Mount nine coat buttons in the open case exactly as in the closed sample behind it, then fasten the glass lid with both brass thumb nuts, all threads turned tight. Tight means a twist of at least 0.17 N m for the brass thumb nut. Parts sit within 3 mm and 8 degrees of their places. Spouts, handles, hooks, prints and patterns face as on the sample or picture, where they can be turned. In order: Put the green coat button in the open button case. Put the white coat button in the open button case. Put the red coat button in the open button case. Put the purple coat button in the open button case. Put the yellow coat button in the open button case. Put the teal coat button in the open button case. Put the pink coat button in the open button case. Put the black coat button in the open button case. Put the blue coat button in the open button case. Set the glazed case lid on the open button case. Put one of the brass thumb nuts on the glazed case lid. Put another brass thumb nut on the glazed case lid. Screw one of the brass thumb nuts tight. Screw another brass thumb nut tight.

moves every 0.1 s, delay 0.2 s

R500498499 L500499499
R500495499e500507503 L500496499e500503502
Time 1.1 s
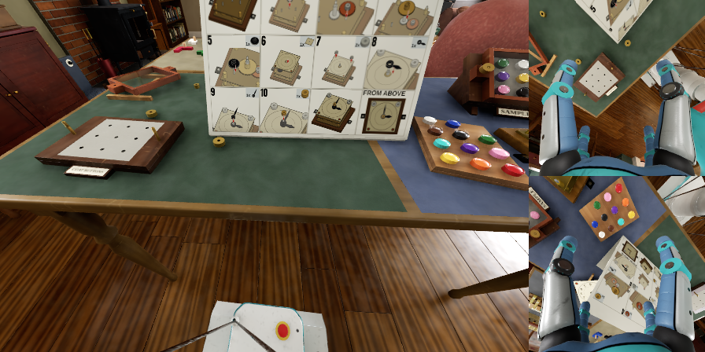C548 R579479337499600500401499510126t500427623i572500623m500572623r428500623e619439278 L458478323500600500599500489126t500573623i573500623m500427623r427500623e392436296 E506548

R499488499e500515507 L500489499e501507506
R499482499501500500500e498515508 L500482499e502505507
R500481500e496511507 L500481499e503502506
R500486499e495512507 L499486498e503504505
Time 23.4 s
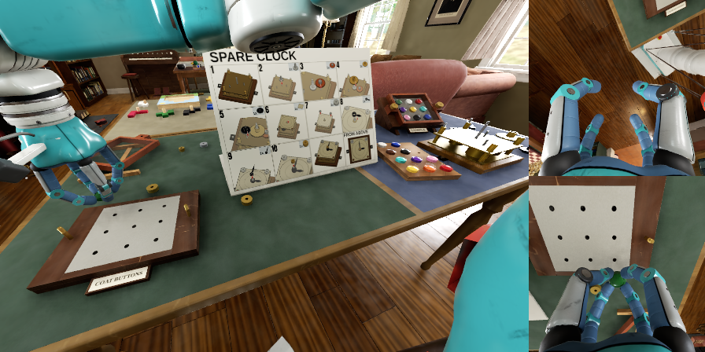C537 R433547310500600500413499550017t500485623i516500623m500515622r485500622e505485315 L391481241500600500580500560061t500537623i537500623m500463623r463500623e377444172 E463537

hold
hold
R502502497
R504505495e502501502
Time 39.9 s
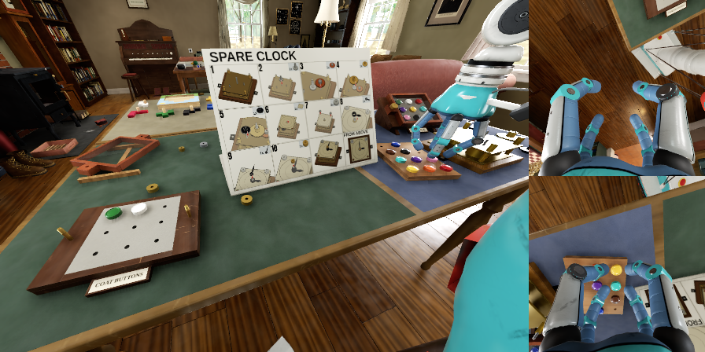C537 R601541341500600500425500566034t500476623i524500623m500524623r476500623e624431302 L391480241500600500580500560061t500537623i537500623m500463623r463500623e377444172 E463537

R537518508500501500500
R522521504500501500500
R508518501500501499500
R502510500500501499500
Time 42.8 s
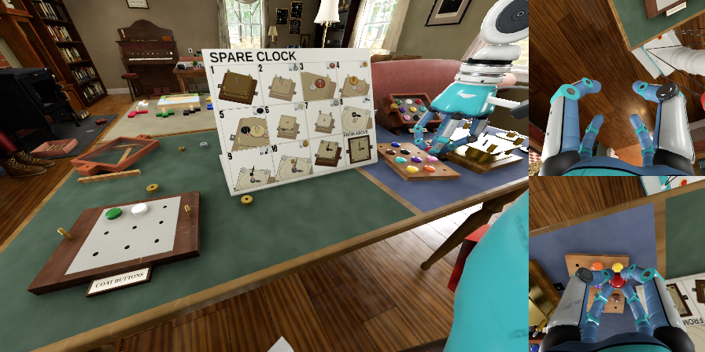C537 R590541340500600500423500564018t500486622i516500622m500517622r485500622e624434305 L391481241500600500580500560061t500537623i537500623m500463623r463500623e377444172 E463537

R448499488500498500500
R449499488500499500500
R449499488500499500500
R449499488500498500500
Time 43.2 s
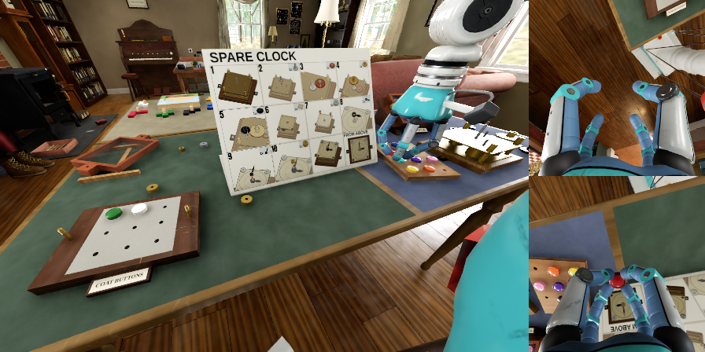C537 R567541334500600500422500562018t500486622i516500622m500517622r485500622e622446316 L391481241500600500580500560061t500537623i537500623m500463623r463500623e377444172 E463537

R449499488
R448499488500498501500e466538532
R448499488e459534530
R449499488500498500500e455533527
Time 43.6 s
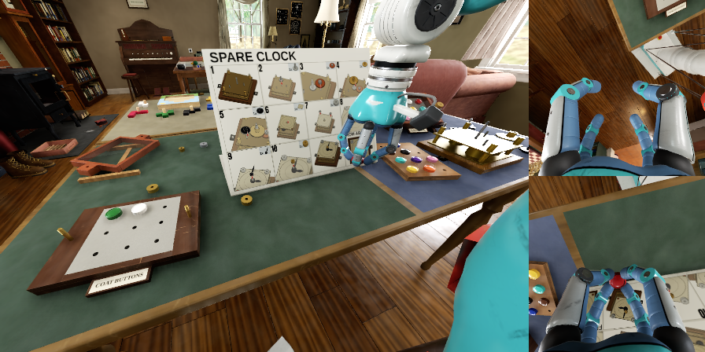C537 R545541329500600500420500560018t500486622i516500622m500517622r485500622e610464330 L391481241500600500580500560061t500537623i537500623m500463623r463500623e377444172 E463537

R449499487500498500500
R448499487
R448499488501498500500
R449499488
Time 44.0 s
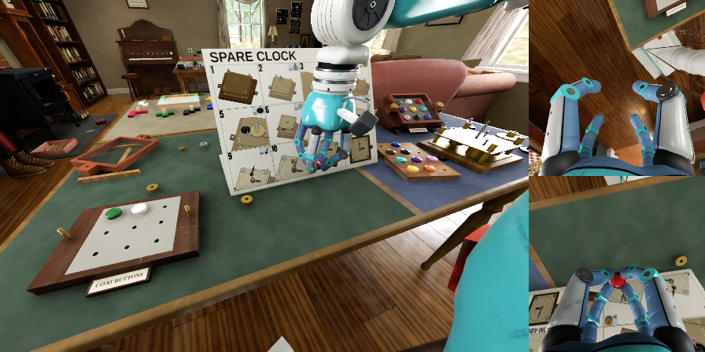C537 R522541324500600500419500558018t500486622i516500622m500517622r485500622e589477340 L391481241500600500580500560061t500537623i537500623m500463623r463500623e377444172 E463537

R449499488500498501500
R448498488500498501500
R448498488500498500500
R448499490
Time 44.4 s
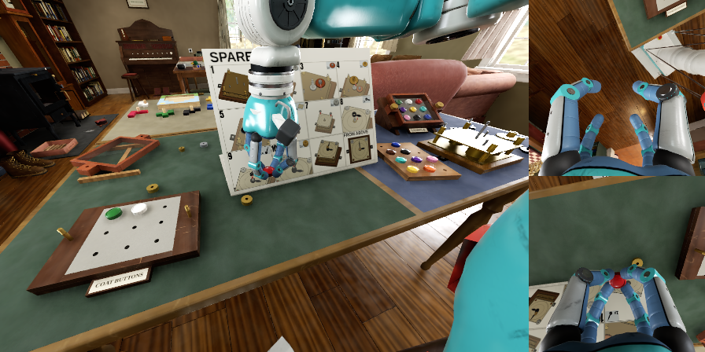C537 R499541319500600500417500556018t500486622i516500622m500517622r485500622e564485343 L391481241500600500580500560061t500537623i537500623m500463623r463500623e377444172 E463537

R447499492500498501500
R447499494
R448500494501498501500e451497485
R452505495
